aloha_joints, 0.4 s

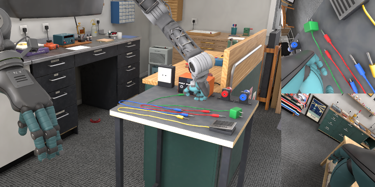R joints -6 88 -29 144 21 -57 76, 359 -289 247, 0 0 -100, 100 0 0, 96, tips 15 -12 123, 21 106 124, 4 106 125, -13 107 122. L joints -29 61 -9 105 27 -91 53, 198 538 74, -75 15 -64, -55 -69 48, 16, tips 17 -25 107, 17 -68 107, 6 -43 74, -10 -40 66. Torso joints 602. Base. Camera 818 -527 508, -62 72 -33, 75 66 1
[-0.501, 1.069, -0.161, 1.837, 0.463, -1.585, 0.933, 0.16, 0.017, -0.025, 0.107, 0.017, -0.068, 0.107, 0.006, -0.043, 0.074, -0.010, -0.040, 0.066, -0.100, 1.545, -0.514, 2.510, 0.375, -0.992, 1.335, 1.00, 0.015, -0.012, 0.123, 0.021, 0.106, 0.124, 0.004, 0.106, 0.125, -0.013, 0.107, 0.122, 0.602, 0.000, 0.000, 0.000]

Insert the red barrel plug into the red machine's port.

[-0.617, 1.053, -0.063, 1.887, 0.408, -1.561, 1.434, 0.16, 0.017, -0.025, 0.107, 0.017, -0.068, 0.107, 0.006, -0.043, 0.074, -0.010, -0.040, 0.066, -0.099, 1.548, -0.513, 2.512, 0.378, -0.992, 1.336, 1.00, 0.015, -0.012, 0.123, 0.021, 0.106, 0.124, 0.004, 0.106, 0.125, -0.013, 0.107, 0.122, 0.601, 0.000, 0.000, 0.000]
